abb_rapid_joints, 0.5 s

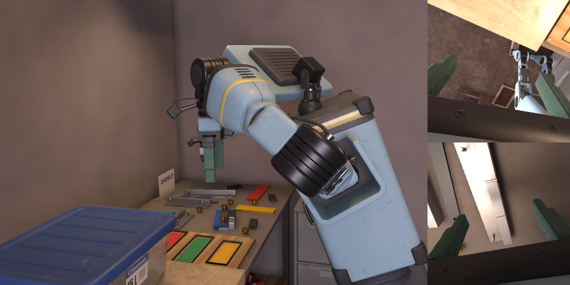R joints 122 65 -112 54 -79 82 -9, 509 -631 108, 0 0 -100, -4 -100 0, 89. L joints 169 73 -108 119 -56 115 -129, 311 368 365, 0 1 -100, 0 -100 -1, 110. Torso joints 453. Base. Camera 160 1282 589, 16 -97 -17, -99 -16 -3
T_ROB_R: MoveAbsJ [121.5,64.5,-112.0,54.3,-78.8,82.5,-9.4], vmax, fine, tool0;
T_ROB_R: g_MoveTo 88.8;
T_ROB_L: MoveAbsJ [169.2,73.2,-107.9,119.2,-55.7,115.0,-129.1], vmax, fine, tool0;
T_ROB_L: g_MoveTo 110.0;
Set_torso [452.9];
Set_base [0.0,0.0,0.0];

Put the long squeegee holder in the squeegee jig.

T_ROB_R: MoveAbsJ [114.7,68.0,-112.4,61.0,-79.3,74.1,-6.7], vmax, fine, tool0;
T_ROB_R: g_MoveTo 40.0;
